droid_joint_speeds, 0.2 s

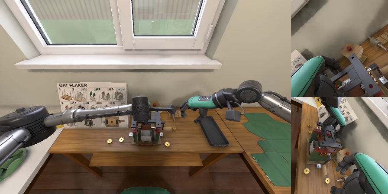R joints 15 71 -12 130 82 -66 -10, 383 -206 219, 0 0 -100, 61 79 0, 37, tips 15 21 124, 23 73 125, 6 73 125, -10 41 66, -22 39 60. L joints 68 30 -81 122 30 -95 84, 417 -3 179, 4 -1 -100, -100 0 -4, 48, tips 15 -15 125, 24 -79 125, 7 -79 125, -10 -41 57, -21 -41 51. Torso joints 321. Head 0 38. Camera 110 0 585, 75 0 -66, 0 -100 0

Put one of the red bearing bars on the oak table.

[0.00, 0.00, 0.00, 0.00, 0.00, 0.00, 0.00, 0.62, 0.000, 0.000, 0.000, 0.000, 0.000, 0.000, 0.000, 0.000, 0.000, 0.000, 0.000, 0.000, 0.000, 0.000, 0.000, 0.02, 0.00, 0.04, 0.03, 0.04, -0.05, -0.01, 0.65, 0.000, 0.000, 0.000, 0.000, 0.000, 0.000, 0.000, 0.000, 0.000, 0.002, -0.008, -0.004, -0.003, -0.008, -0.001, 0.000, 0.00, 0.00]
